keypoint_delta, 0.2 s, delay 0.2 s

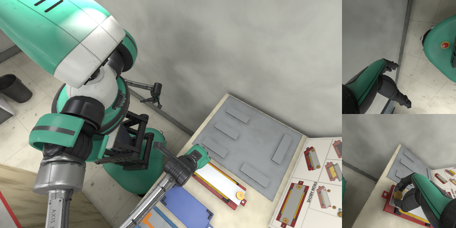R 62 662 179, 0 100 0, 70 0 71, 19, tips 10 29 124, 24 60 125, 7 65 125, -10 41 57, -21 41 52. L -203 969 680, -79 60 9, -57 -69 -44, 96, tips 15 12 123, 21 -106 124, 4 -106 125, -13 -107 122, -28 -104 102. Base. Camera 1574, -3 86 51, 100 4 0

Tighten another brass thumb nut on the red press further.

R501501499510500511491500488t507517495i498495498m499490497r499503498l500501499 L501500500 B500500500
